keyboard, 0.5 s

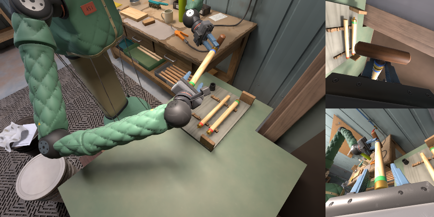R 85 460 479, 37 20 91, 70 58 -41, 58. L 202 459 688, 44 30 -84, 29 -94 -18, 28. Camera 752, -7 80 60, 100 9 0

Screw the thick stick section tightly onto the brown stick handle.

R> a7 f1 s9 i4 e7 l15 L> x28
